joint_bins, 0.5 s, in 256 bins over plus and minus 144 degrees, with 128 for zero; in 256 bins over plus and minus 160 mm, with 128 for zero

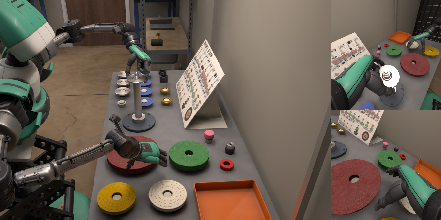R joints 111 91 -105 123 91 -43 25, 475 -268 857, -7 34 -94, 98 20 -1, 96, tips 15 -12 123, 21 106 124, 4 106 125, -13 107 122, -28 104 102. L joints 112 59 -85 106 116 -59 17, 502 85 1008, -29 -38 -88, -79 61 0, 50, tips 14 -2 124, 15 -90 126, 6 -45 63, -10 -43 56, -22 -42 51. Torso joints 167. Base. Camera 371 -1066 1574, 18 83 -53, 98 -21 0

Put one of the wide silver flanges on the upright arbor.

128 128 128 128 128 128 128 255 128 128 128 128 128 128 128 128 128 128 128 128 128 128 128 127 128 126 128 128 130 127 94 128 128 128 128 128 128 128 128 128 128 128 128 128 128 128 128 128 128 128
